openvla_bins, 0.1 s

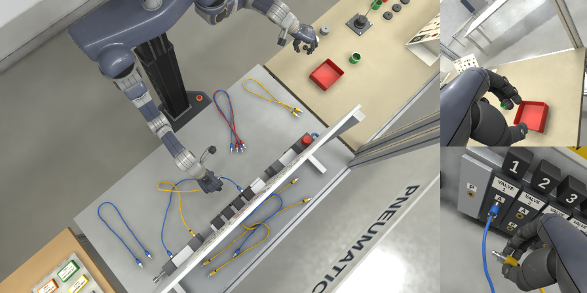R -18 150 1169, 14 10 98, 62 76 -17, 9, tips 15 34 124, 24 58 125, 7 59 124, -10 43 56, -22 42 51. L 365 -420 1155, 20 27 94, -96 -12 24, 27, tips 15 -26 124, 23 -68 125, 6 -68 125, -10 -40 66, -22 -39 60. Base. Camera 2173, 0 -24 -97

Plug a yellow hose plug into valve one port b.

130 128 128 131 132 139 0 128 128 128 128 128 128 128 128 128 128 128 128 128 128 128 128 128 128 128 128 128 71 128 128 128 128 128 128 128 128 128 128 128 128 128 128 128 128 128 128
